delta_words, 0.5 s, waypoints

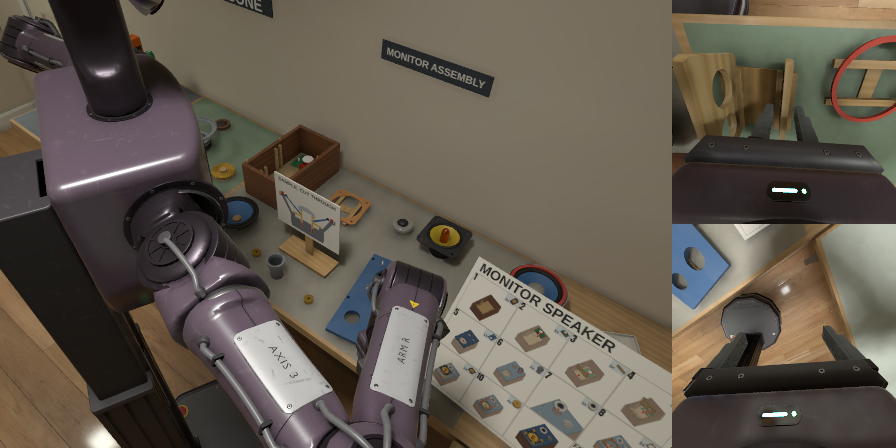R 92 787 374, 0 100 0, 45 0 -89, 110. L -482 926 1091, 0 100 0, -75 0 66, 30. Base. Camera 979, 1 71 70, 100 -2 0

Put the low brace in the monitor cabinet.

R right 0 tipaway 0 L up 5 ccw 1 close 30 B500500500
